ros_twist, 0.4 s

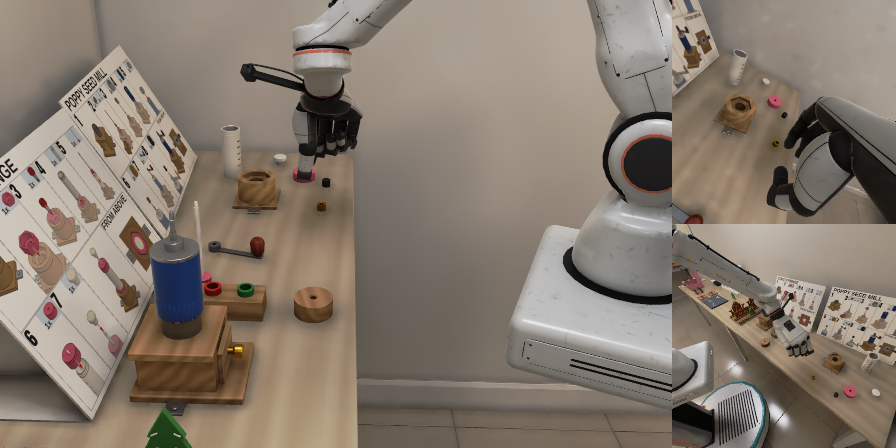R 610 -135 123, 9 1 -100, 26 -97 2, 19, tips 24 38 154, 24 95 157, 9 62 105, -14 57 94, -30 55 85. Base. Camera 105 914 606, 35 -82 -45, -91 -40 2

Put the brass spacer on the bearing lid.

twist: {linear: {x: 0.015, y: -0.199, z: -0.129}, angular: {x: 0.00, y: 0.00, z: 0.00}}
gripper: {position: 0.018}
thumb: {thumb_x: 0.000, thumb_y: 0.000, thumb_z: 0.000}
index: {index_x: 0.000, index_y: 0.000, index_z: 0.000}
middle: {middle_x: 0.000, middle_y: 0.000, middle_z: 0.000}
ring: {ring_x: 0.000, ring_y: 0.000, ring_z: 0.000}
little: {little_x: 0.000, little_y: 0.000, little_z: 0.000}
cmd_vel: {linear: {x: 0.000, y: 0.000}, angular: {z: 0.000}}
